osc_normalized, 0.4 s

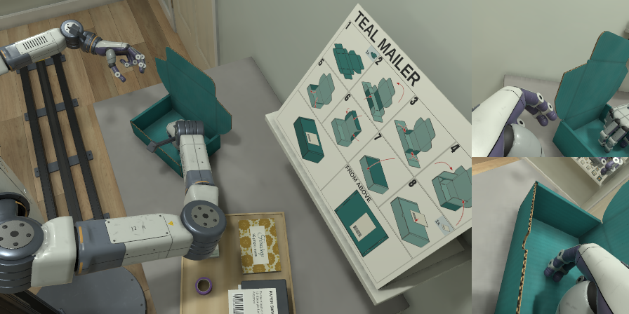R 545 20 17, 1 0 -100, 30 95 1, 53, tips 16 13 124, 24 80 125, 6 81 125, -10 40 66, -21 39 59. L 572 277 132, -12 -83 -54, -95 25 -17, 49, tips 15 -15 124, 23 -78 125, 6 -79 125, -10 -41 66, -21 -39 60. Base. Camera 170 -659 1096, 37 41 -83, 74 -67 0

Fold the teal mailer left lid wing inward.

[0.000, 0.000, 0.000, 0.000, 0.000, 0.000, 0.22, 0.000, 0.000, 0.000, -0.002, 0.006, -0.001, 0.000, 0.000, 0.000, 0.000, 0.000, 0.000, 0.000, 0.000, 0.000, 0.501, -0.047, 0.033, -0.227, 0.193, 0.302, -0.03, 0.000, 0.000, 0.000, 0.000, 0.000, 0.000, 0.000, 0.000, 0.000, 0.000, 0.000, 0.000, 0.000, 0.000, 0.000, 0.000, 0.000, 0.000]
